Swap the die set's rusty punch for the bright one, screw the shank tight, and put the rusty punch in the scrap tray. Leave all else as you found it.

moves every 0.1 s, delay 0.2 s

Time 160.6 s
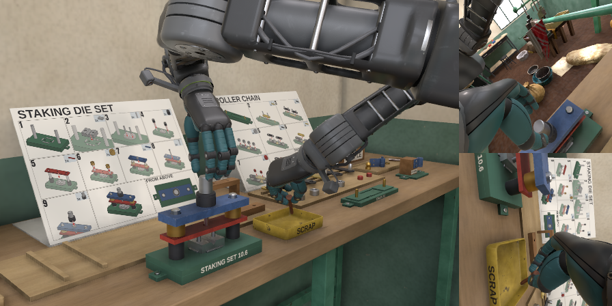C510 R530572502522573565405500532005t515536624i521556625m503558625r488552622e615503509 L485544458500600500449500586051t515486624i521420626m504420625r487420621e491486397

R498514491 L497470464500463499500e495494448
R498512493 L498477470500469499500
R498511495 L499483478500477499500
R499510496 L499491488500487500500
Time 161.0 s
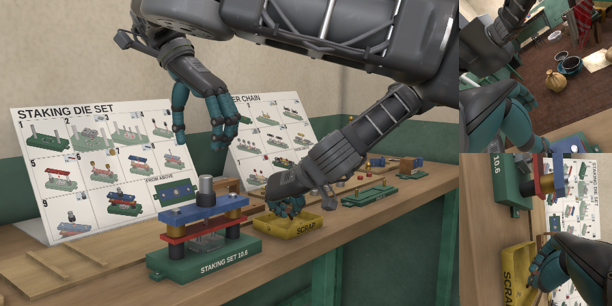C510 R529578499522573565405500532005t515536624i521555625m503558624r488552622e612507507 L484530444500600500415500553060t515491624i521416625m504416625r487415621e488480379

R500510497t500515495
R500507498
hold
hold
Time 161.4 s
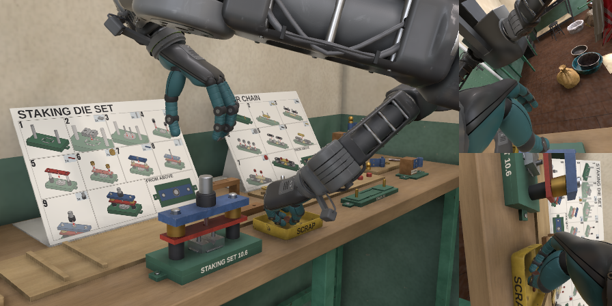C510 R528582497522573565405500532006t514536624i521556625m503558624r488552622e611509505 L483526440500600500408499539060t515491624i521416625m504416625r487415621e488480370

Rt500511497i500496499m501494498
Rt500504499i500499499m500498499
Rt500499500i500501500m500501500r500501500
Rt500497500i500503500m500503500r500504500
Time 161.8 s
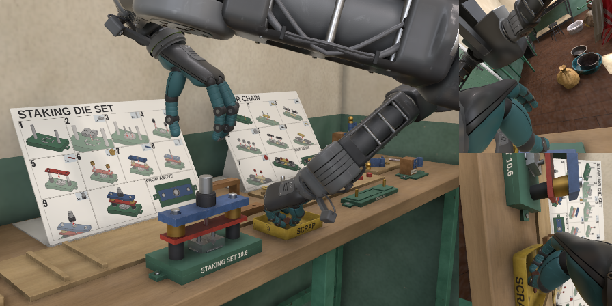C510 R528582497522573565405500532006t514535625i521556625m503558624r488552622e611510505 L483526440500600500408500539060t515491624i521416625m504416625r487415621e488480370

Rt500495500i500505500m500505500r500506500
Rt501495499i500507500m500506500r500508499
Rt501497500m501504501r500509500
Rm501501501
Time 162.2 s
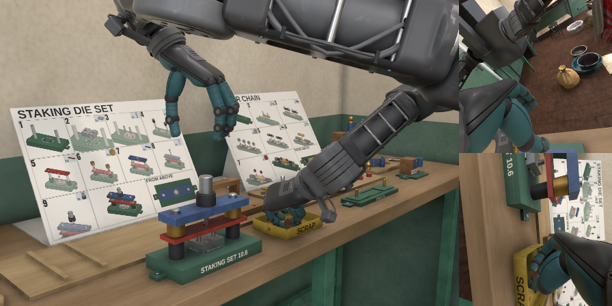C510 R528582497522573565405500532015t514531625i521560625m503562624r488557622e611510505 L483526440500600500408500539060t515491624i521416625m504416625r487415621e488480370

R500498500t500499500i500502500m501501501r500505500
R500490500
R500481500m500501500
R502472500498500500500
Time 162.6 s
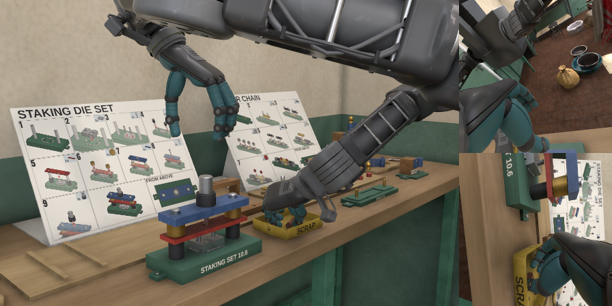C510 R528582497522573565405500532021t515529624i521565625m504565625r488565621e611510505 L483526440500600500408500539060t515491624i521416625m504416625r487415621e488480370

R505467498496500501500t500494500i500506500m500506500r500506500e512486512
R512461496489499503500t500491500i500509500m500509500r500509500
R520459493481498505500
R527457491476498507500
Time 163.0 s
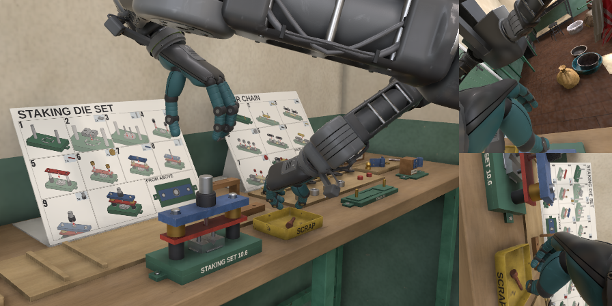C510 R529570497520576562405500532028t515526624i521568625m504568625r487569621e613504508 L483526440500600500408500539060t515491624i521416625m504416625r487415621e488480370

R529459490474498507500
R523467491478498506500
R516477494485498504500
R508489497492499502500
